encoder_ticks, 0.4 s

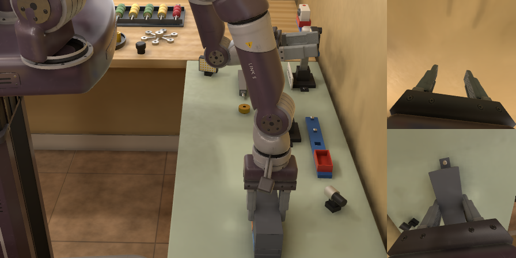R joints 18 53 34 75 1 18 -104, 441 -314 54, 0 0 -100, -100 9 0, 49. L joints -15 43 78 42 -1 -83 0, 598 40 249, 95 -27 18, 27 96 1, 64. Torso joints 811. Base. Camera 252 -1147 772, 5 85 -53, 100 -6 -1
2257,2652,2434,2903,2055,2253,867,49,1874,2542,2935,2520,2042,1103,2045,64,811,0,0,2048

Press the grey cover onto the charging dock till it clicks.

2256,2640,2437,2914,2055,2253,869,39,1873,2534,2938,2525,2042,1103,2045,64,810,0,0,2048
